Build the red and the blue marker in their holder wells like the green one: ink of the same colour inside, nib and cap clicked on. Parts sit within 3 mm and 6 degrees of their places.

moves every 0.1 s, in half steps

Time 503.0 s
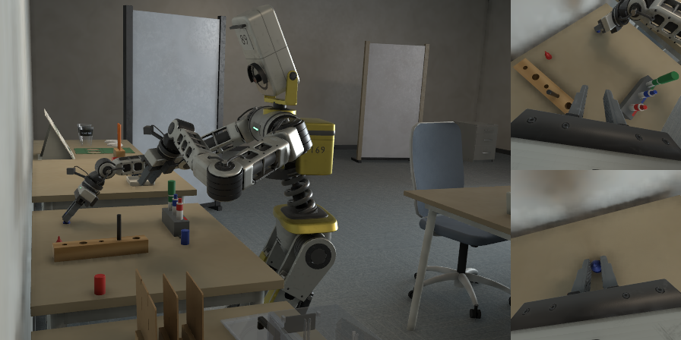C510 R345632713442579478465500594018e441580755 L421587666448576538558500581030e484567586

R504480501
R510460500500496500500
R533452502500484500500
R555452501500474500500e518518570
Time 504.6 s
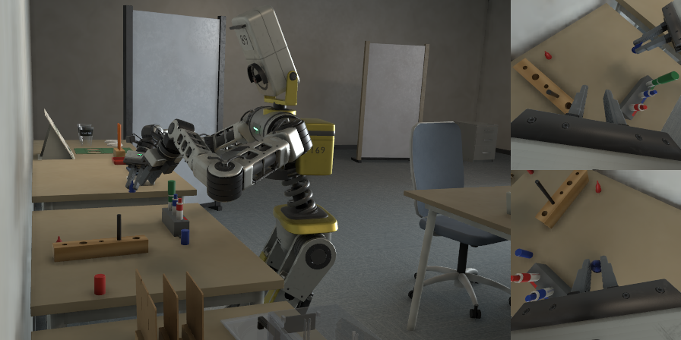C510 R403602715480579442405499531018e459578798 L421587666448576538558500581030e484567586

R583470505499464498500
R581470505500464498500
R573474505500466500500
R561480504498472500500
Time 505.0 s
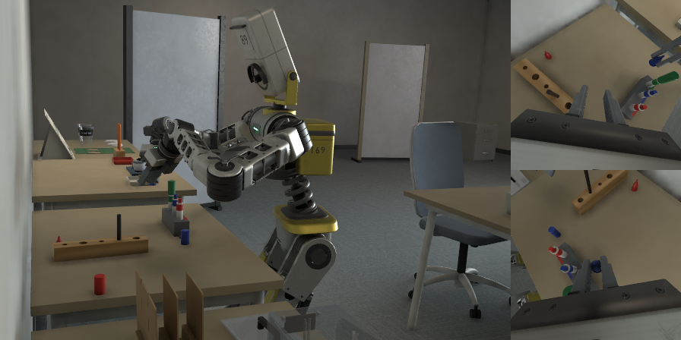C510 R419596716496579439400499507018e463575804 L421587666448576538558500581030e484567586

R540490503499482498500
R522498503500490498500
R510502502
R506502499500498500500
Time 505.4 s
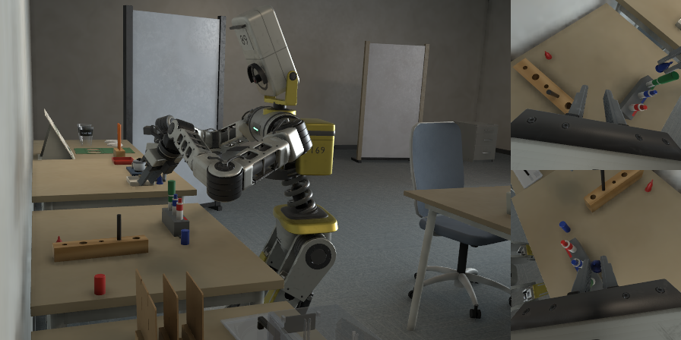C510 R424596716500579439400500500018e464574806 L421587666448576538558500581030e484567586

hold
hold
hold
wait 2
R516504493
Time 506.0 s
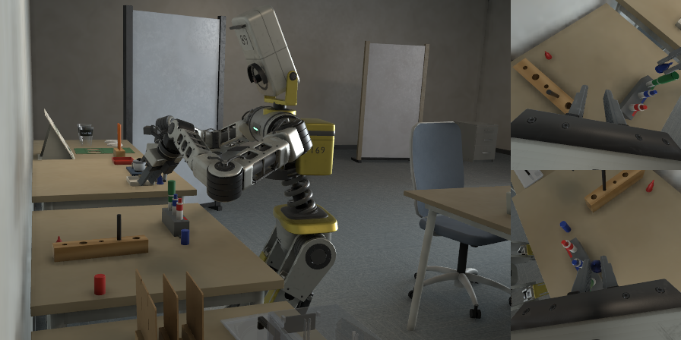C510 R424596716501579439400500499018e464574806 L421587666448576538558500581030e484567586

R534508486
R548512479
R555514476500498500500
R546516478
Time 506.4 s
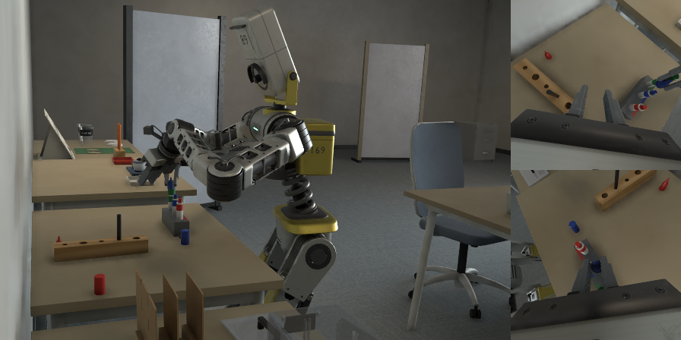C510 R435599711501579439400500499018e466575806 L421587666448576538558500581030e484567586

R532518487
R516520493
R504518499
R500518500
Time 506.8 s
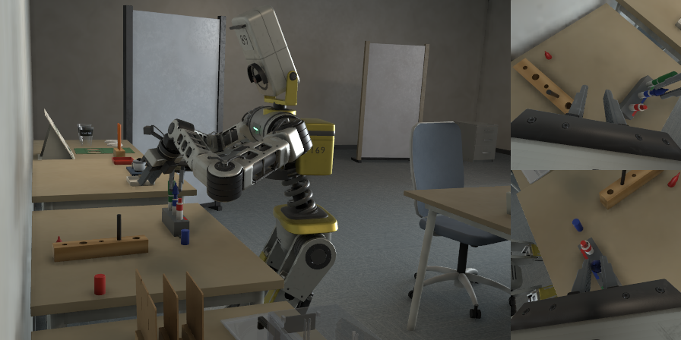C510 R438603710501579439400500498018e468577807 L421587666448576538558500581030e484567586

R498516500
hold
R500502500
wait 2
R500508500
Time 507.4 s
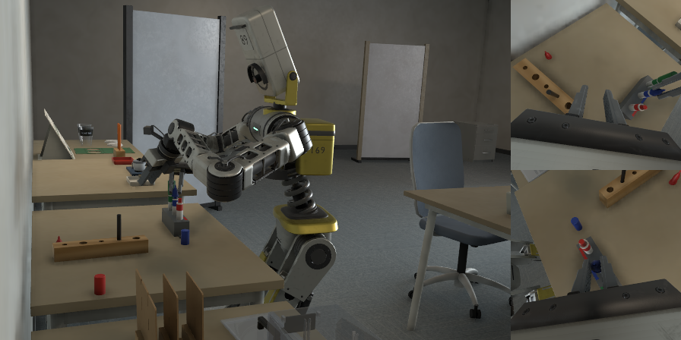C510 R438604710501579439400500498018e468578807 L421587666448576538558500581030e484567586

R500516500502500500500
R500520500
R500518500502500500500
R500526502506500499500
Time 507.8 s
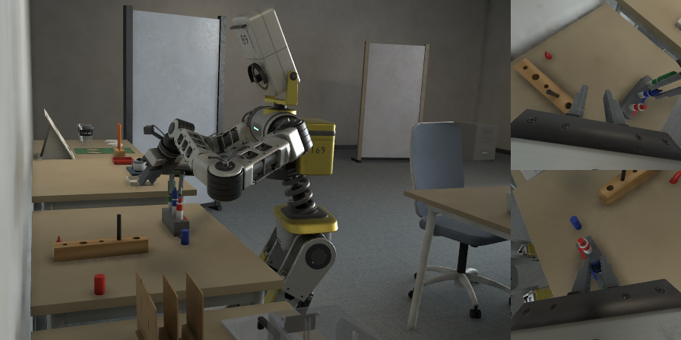C510 R438606710500579439400499498018e469578807 L422587666447576538558500581030e484567586

R500532500
hold
hold
hold
R500514502502500499500
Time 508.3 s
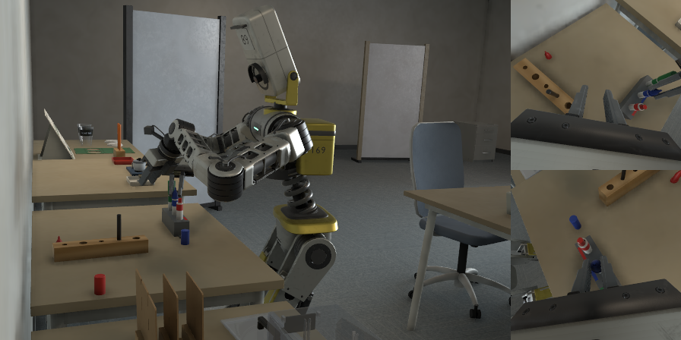C510 R438607709500579439400499498018e469578806 L422587666447576538558500581030e485567586

R500502502500500498500
R500500502
R500500500500500500526
hold
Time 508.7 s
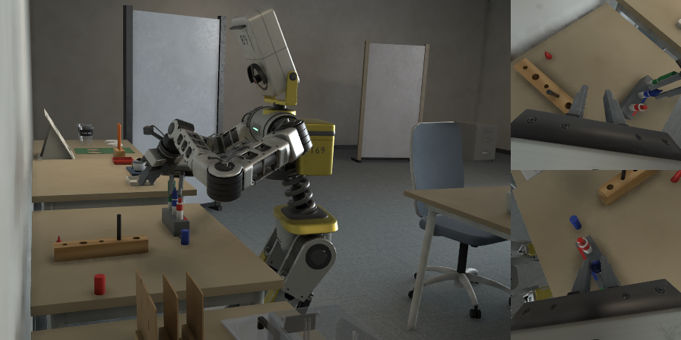C510 R438607710501579438400500498027e469578807 L421587666447576538558500581030e484567586

hold
hold
R500496500 L498502500500498500514
R500474502500502500500 L481510493500496500500
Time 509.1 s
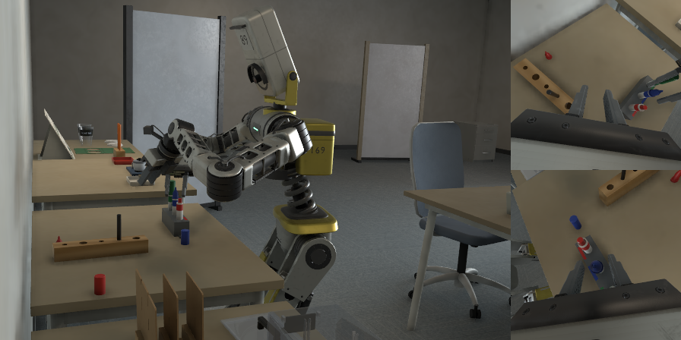C510 R438607710501579439400500498044e469578807 L421587666447576537558500582042e484567586

R497452503 L460522486500494500500
R489442512500510500500 L437532481500490500500
R478444522500518500500 L422540475500486500500
R469458534500526500500 L414544473501484502500
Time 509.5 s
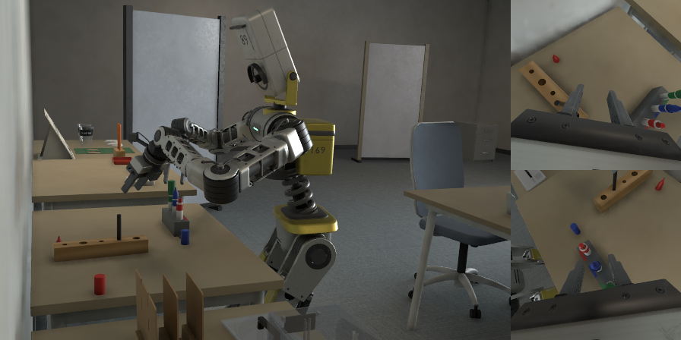C510 R435595712496579439400500506044e467574808 L408594662445576534552500586044e482570589

R464474541498534500500 L412544471501484502500
R458486546498536500500 L412544471500484502500
R458492548498536500500 L412544471500484502500
R458496548500538500500 L412546471501484502500
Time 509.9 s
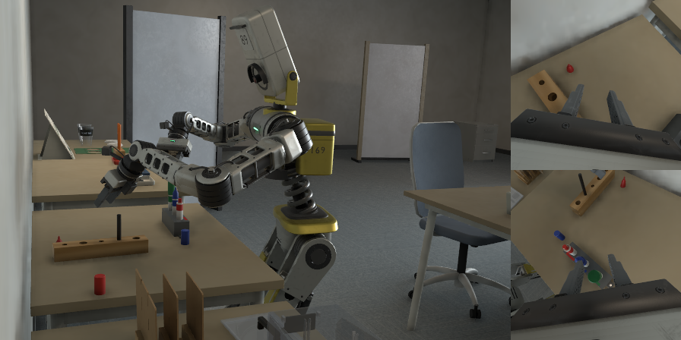C510 R427591722480578441405500532044e473567814 L389603657441576527541500591044e477573596

R458496548500538502500 L412544471501484502500
R458494546498536501500 L412544471500484502500
R458494548498536500500 L414544473500484502500
R457496550500536500500 L424544476500484502500
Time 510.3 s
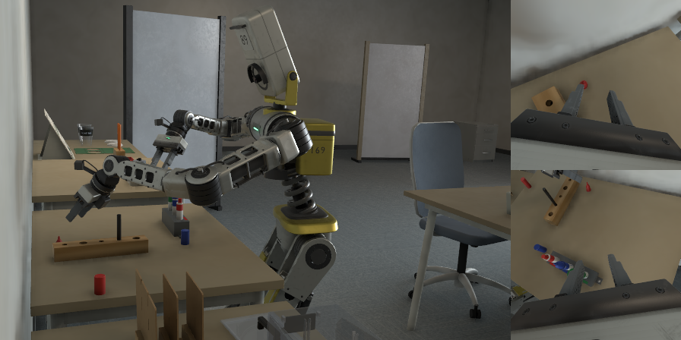C510 R418590733464578448418500557044e479562819 L370613651437575520530500595044e469575607

R459496550500538502500 L437542479500488502500
R460494548500538502500 L462534487500492502500
R460494548500536500500 L483524494
R459494550500536500500 L494516499
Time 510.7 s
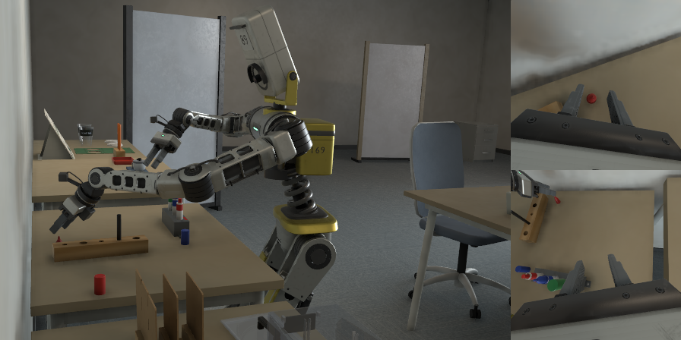C510 R409589744451577460437500578044e481558820 L361621648436575516524500597044e465575616

R461494550500536502500 L498508500
R464496547500534502500
R468496540500530500500 L500500500
R477496529500522500500
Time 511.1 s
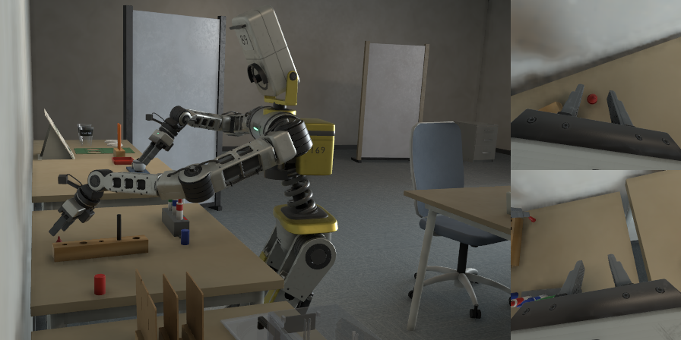C510 R401587754442577473459500591044e481558821 L361622647435575516524500597044e465576616

R485498519502514500500
R494500509502508500500 L500500500
R497500503
R500500500
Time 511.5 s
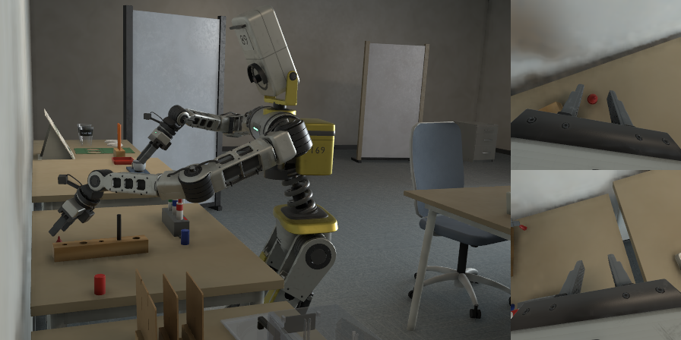C510 R399587757440577478465500594044e481558820 L361622647435575516524500597044e465576616

hold
hold
hold
L500514502
L500528502
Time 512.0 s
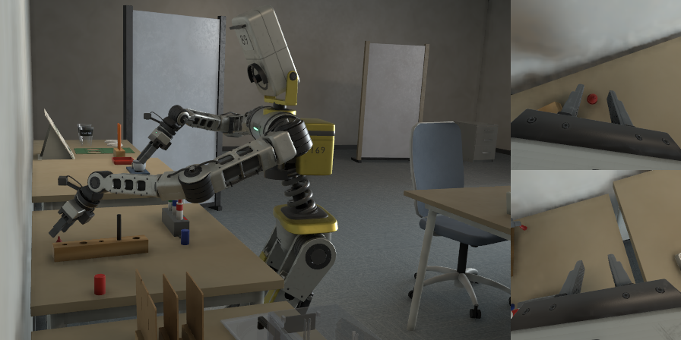C510 R399587756440577478465500594044e481558820 L361624648435575516524500597044e465576617

L500536500
L499534498
L500530500
L500522502
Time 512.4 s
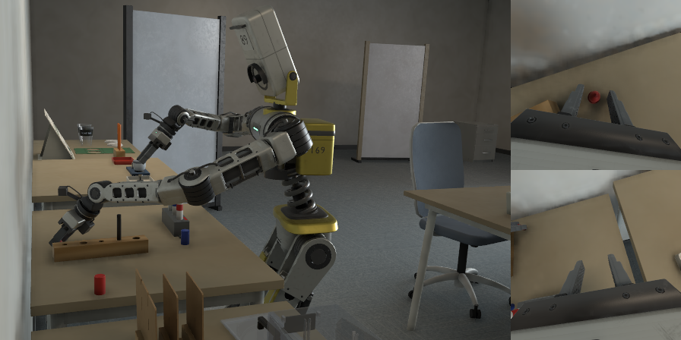C510 R399587756440577478465500594044e481558820 L361631648435575516524500597044e465578620

L500512500
hold
hold
L500498500500500502460
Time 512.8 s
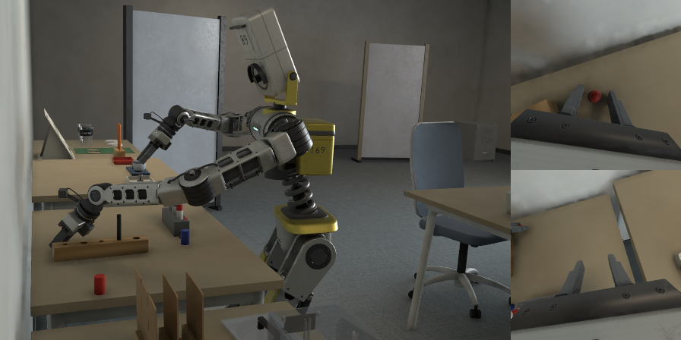C510 R399587756440577478465500594044e481558820 L361632648435574516524500597044e465579620

L500498500500500500460
L500500500500500500465
hold
hold
hold
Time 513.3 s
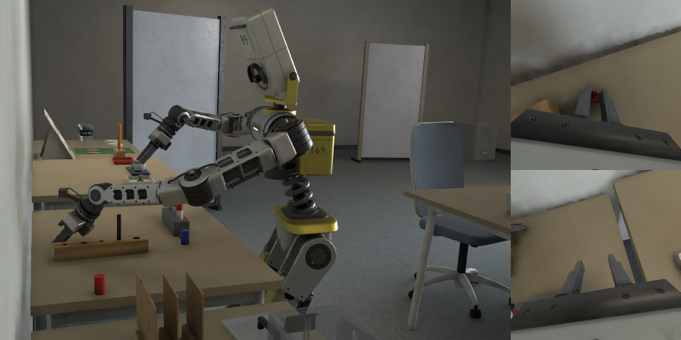C510 R399587756440577478465500594044e481558820 L361632648435574516524500597018e465579620

L500496500
L502476500
L507450504500502500500
L529434515500508500500
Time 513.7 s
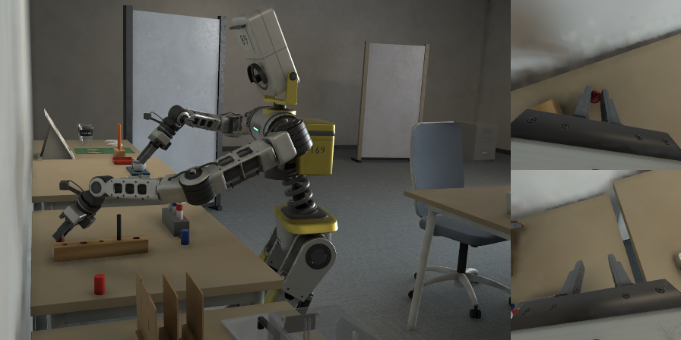C510 R399587756440577478465500594044e481558820 L362624649435574517526500597018e465577617

L555430529500516500500
L575440538500522500500
L587454547500526498500
L593464551500528498500
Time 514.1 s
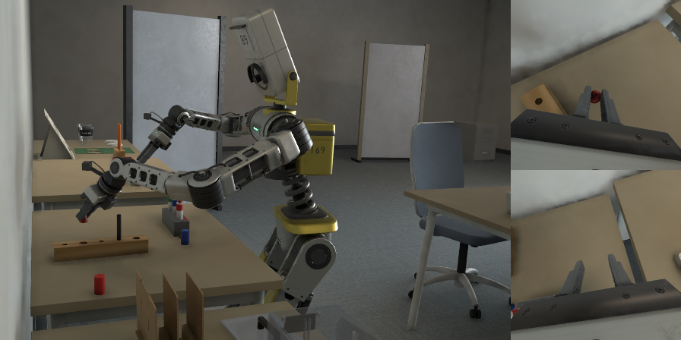C510 R399587756440577478465500594044e481558820 L379612657439574527541501591018e472576604

L597466552500528498500e531492454
L597468552502528499500
L597468552502528499500
L597468552500530498500
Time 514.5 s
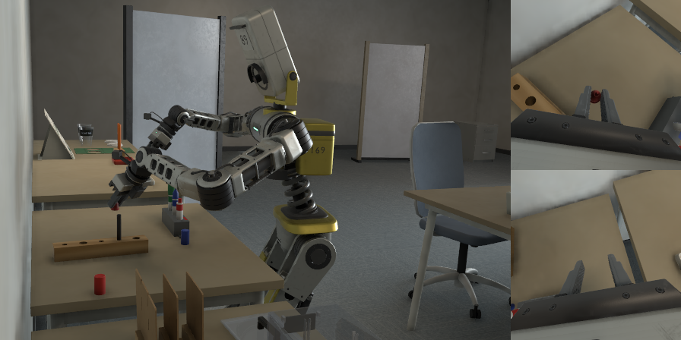C510 R399587756440577478465500594044e481558820 L400605668446574540559500581018e478575595

L598468554500530500500
L598470554500528500500
L597470552500528498500
L588472546500526498500
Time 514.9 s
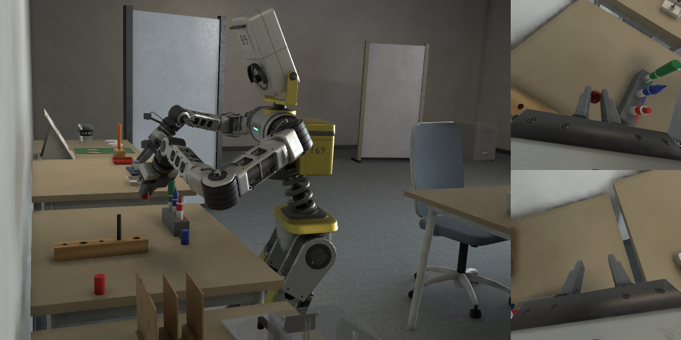C510 R399587756440577478465500594044e481558820 L421598679455574550574500567018e482574591

L575478538500522500500
L551488527500516500500
L527498515500510498500
L512502509
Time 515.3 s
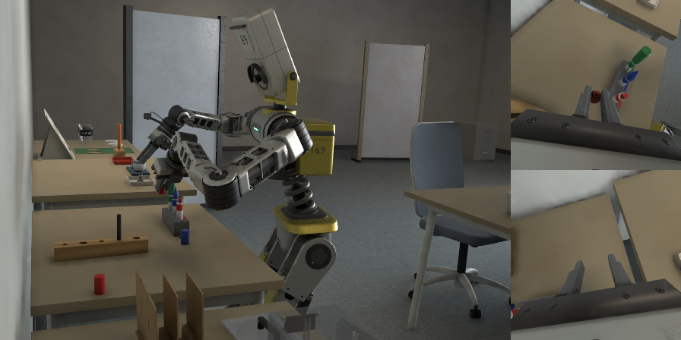C510 R399587756440577478465500594044e481558820 L431596683460574554581500559018e482573591

L507502506
hold
hold
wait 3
L512504517e492498506
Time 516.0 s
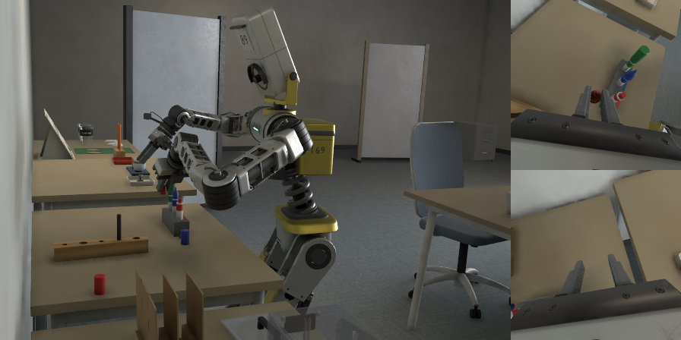C510 R399587756440577478465500594044e481558820 L431596684461574554581500559018e482574591

L526508537
L535510551
L540512557
L535514551
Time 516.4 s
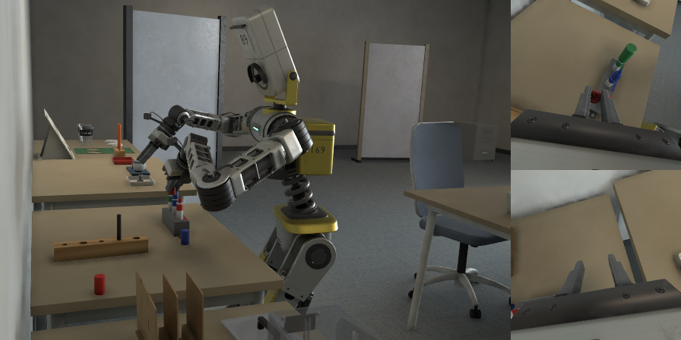C510 R399587756440577478465500594044e481558820 L439598694461574554581500559018e478576597

L528516539
L516518520
L507522506500502500500
L500520500
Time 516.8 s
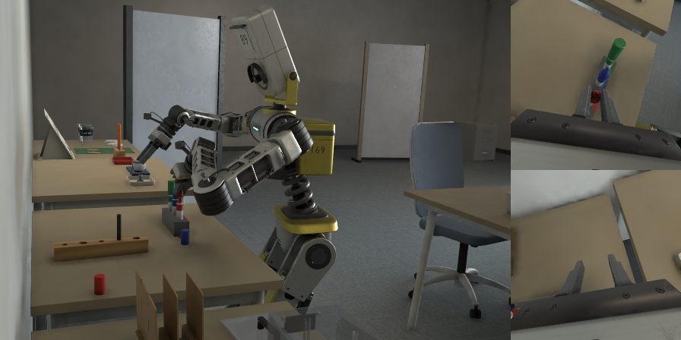C510 R399587756440577478465500594044e481558820 L443602699461574554581500559018e477580601

L498516500
L500510500
L500504500
hold
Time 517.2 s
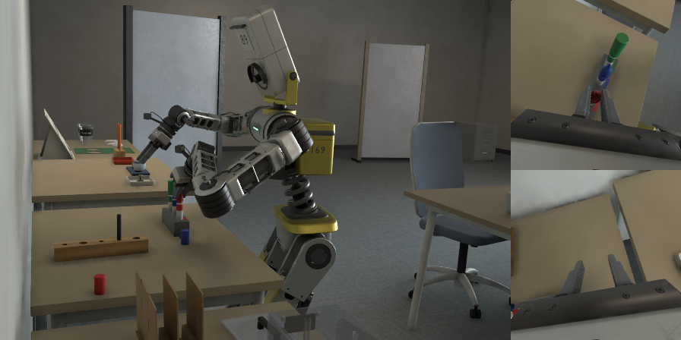C510 R399587756440577478465500594044e481558820 L442604699461574554581500558018e478581601

hold
L500508500
L500516500498500500500
L500518500
L500520500497500497500
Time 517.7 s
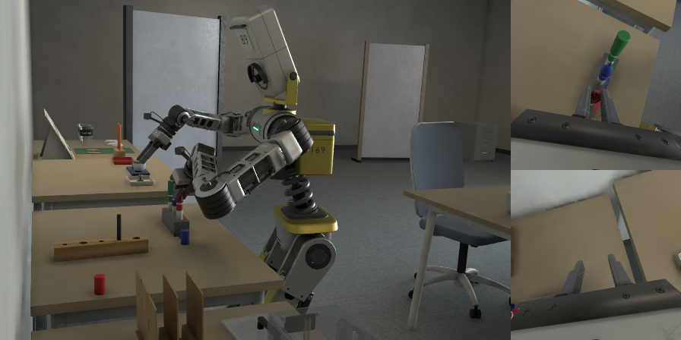C510 R399587756440577478465500594044e481558820 L442606699461574554581500558018e478582601

L500526500
L500532500495498495500
L500532500
hold
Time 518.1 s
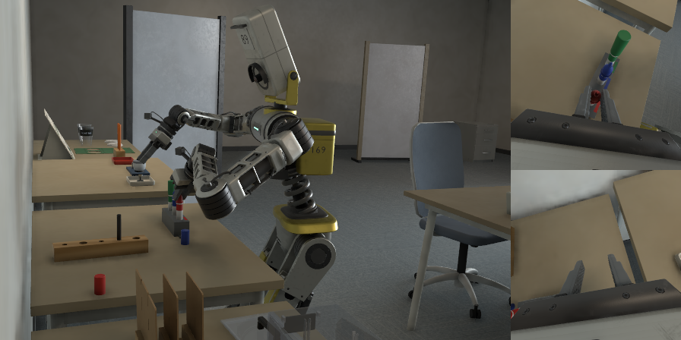C510 R400587756440577478465500594044e481558820 L442606699460574554581501559018e478582601

hold
hold
hold
hold
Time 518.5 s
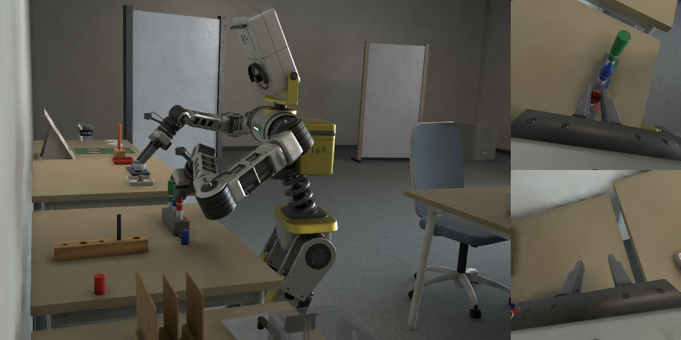C510 R400587756440577478465500594044e481558820 L442606699460574554581501559018e478583601

hold
L500518500497500495500
L502504499500500498500
L502502499
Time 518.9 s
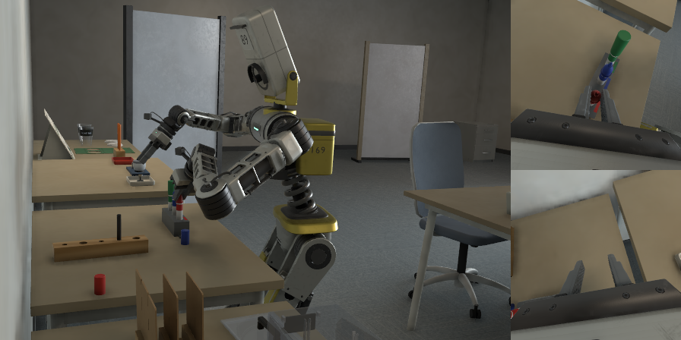C510 R399587757440577478465500594044e481558820 L442606699460574554581501559018e478583601

L500502500500500498526
hold
hold
hold
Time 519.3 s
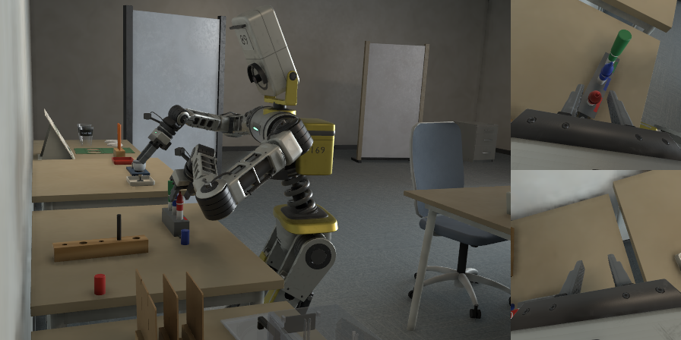C510 R399587756440577478465500594044e481558820 L442606699461574554581500559044e479583601

L502496500
L502482499
L501468494
L505472481498500500500
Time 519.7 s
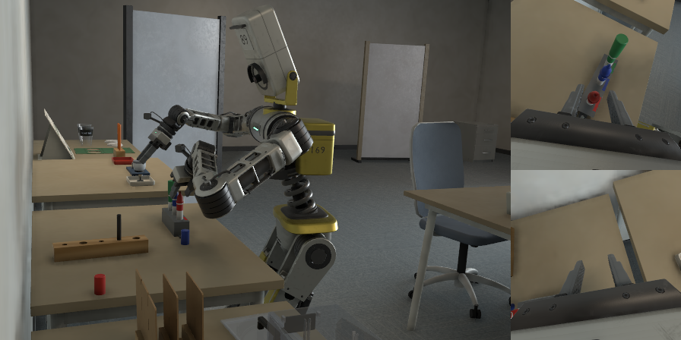C510 R399587756440577478465500594044e481558820 L443603699461574554581500559044e478581600

L513486462497500497500
L521508437497500497500
L525528422495500497503e564482431
L526544418495500497500
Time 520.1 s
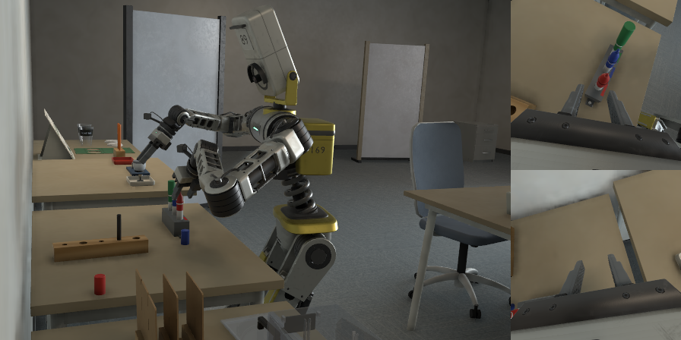C510 R399587756440577478465500594044e481558820 L446604686462576552581500559047e486577590

L526554424495500497500
L520562441497500497500
L514562460
L507550479
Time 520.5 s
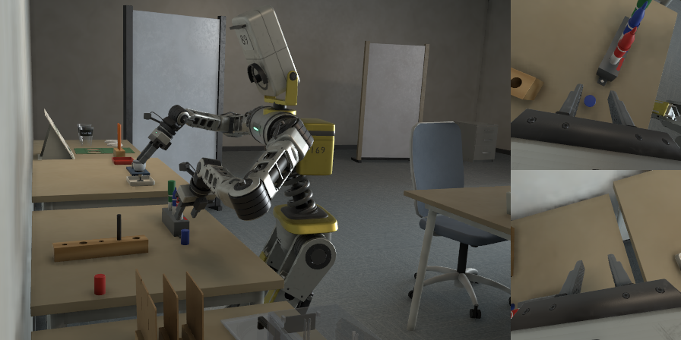C510 R399587756440577478465500594044e481558820 L451616673463578550581500559047e501577580

L502532492498500500500
L500516498
L500508502
hold
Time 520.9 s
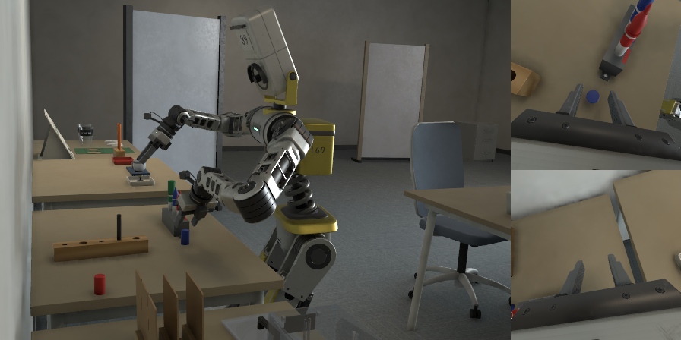C510 R399587756440577478465500594044e481558820 L451621672464579550581500559047e503578580

hold
hold
L499518498
L499534498
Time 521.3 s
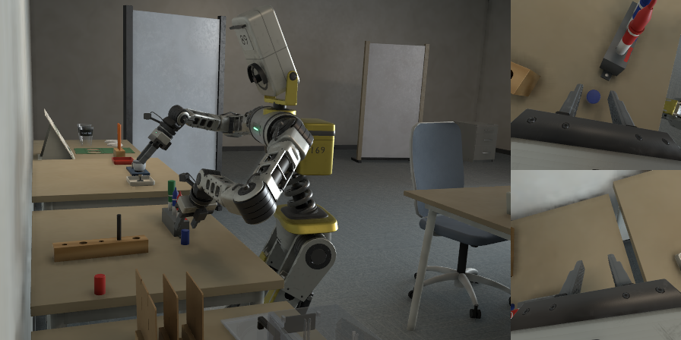C510 R399587756440577478465500594044e481558820 L451624672464579550581500559047e503578580

L498536500
L498528500
L498516500
hold
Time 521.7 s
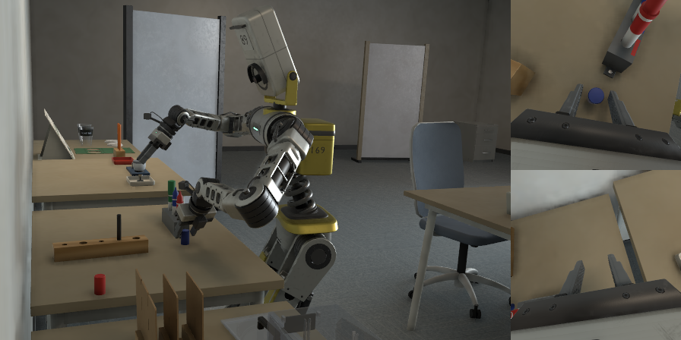C510 R399587756440577478465500594044e481558820 L450629672464579550581500559047e504581581

hold
L500500500500500498460
L500500500500500500460
L500500500500500500468
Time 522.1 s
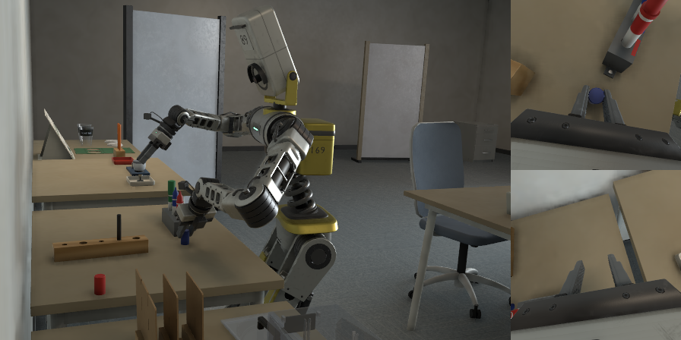C510 R399587756440577478465500594044e481558820 L450629672464579550581500559025e504581581

hold
hold
hold
L500496500
L500476502
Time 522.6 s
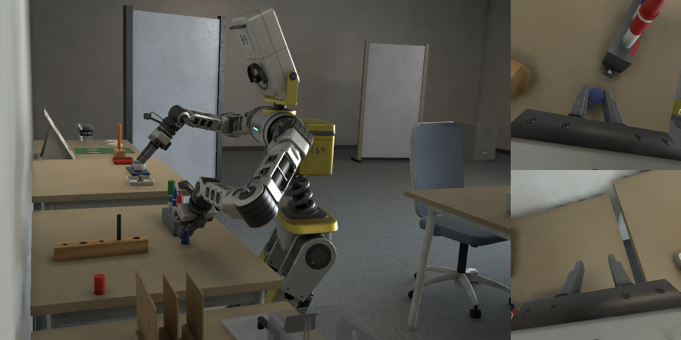C510 R399587756440577478465500594044e481558820 L451628672464579550581500559025e504581581

L499450506e482478496
L494426517500502500500
L490410533500504500500
L487408548500504500500
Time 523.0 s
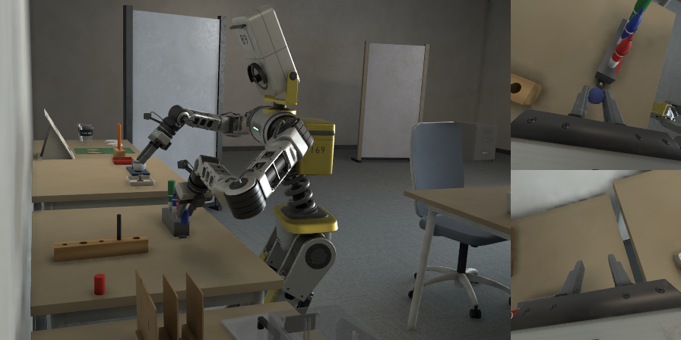C510 R399587756440577478465500594044e481558820 L449611677465579551582500557025e497576582

L482412557500504500500
L481416563500506500500
L480420567500506500500
L482428566500506500500e422468560
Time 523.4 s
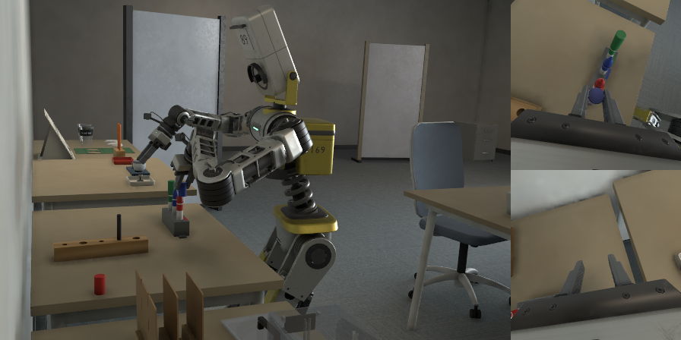C510 R399587756440577478465500594044e481558820 L445593691467579552584500554025e479572593

L483438562502506500500e435464557
L486460550
L489486537500502500500
L493508519
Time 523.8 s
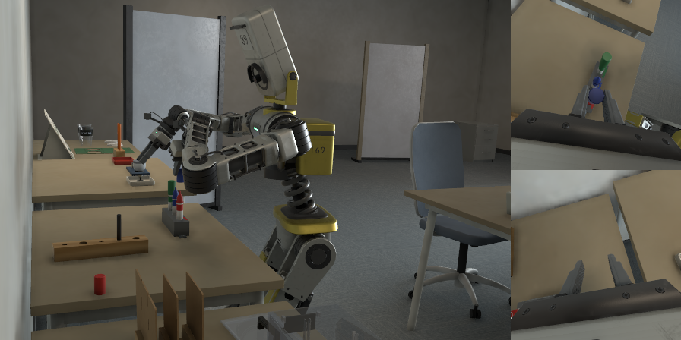C510 R399587756440577478465500594044e481558820 L442586701469579553586500552025e468567604

L496518507
L500516502
L500510500
hold
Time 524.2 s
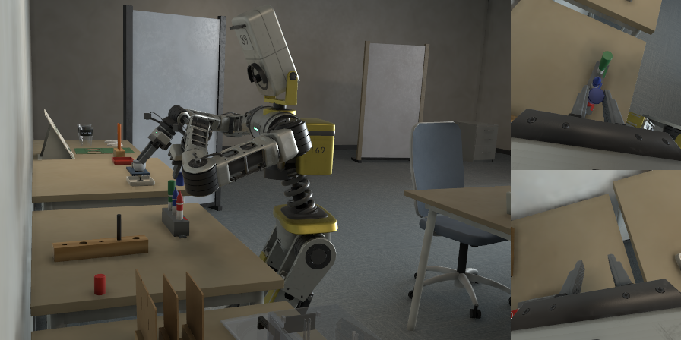C510 R399587756440577478465500594044e481558820 L442589701469579553586500552025e468569605

hold
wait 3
L491502520
L482504543
L477508554
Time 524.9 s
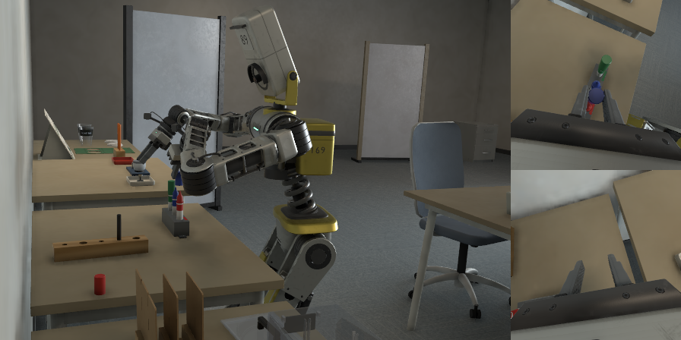C510 R399587756440577478465500594044e481558820 L440589706469579553586500552025e466569609

L478510550
L484520533
L492528515
L499532504
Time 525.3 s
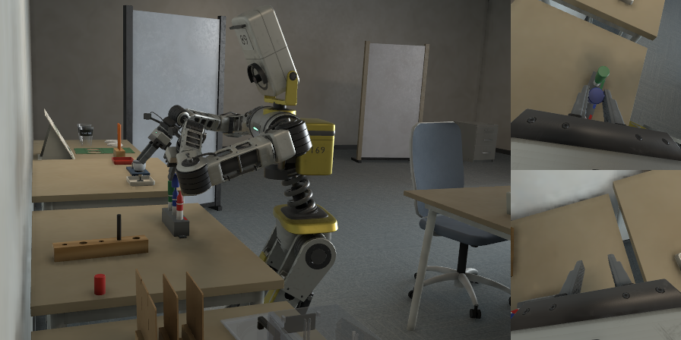C510 R399587756440577478465500594044e481558820 L437594713469579553586500552025e463571616

L500532500
L500532500
L500530500
L500528500498500500500
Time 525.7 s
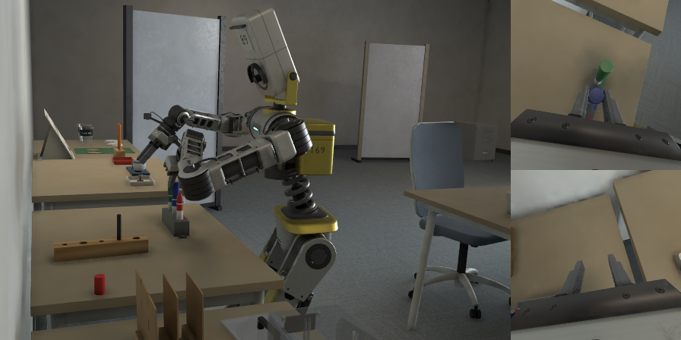C510 R399587756440577478465500594044e481558820 L437601713469579553586500552025e465575615

L500522500
L500524500497500497500
L500532500495500495500
hold
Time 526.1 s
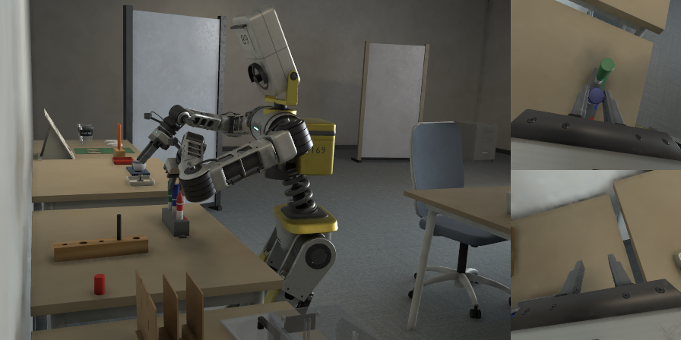C510 R400587756440577478465500594044e481558820 L437602714468579553586500551025e465575616

L500532500495500497500
hold
hold
L500516498499500498500
L500504498502500499500
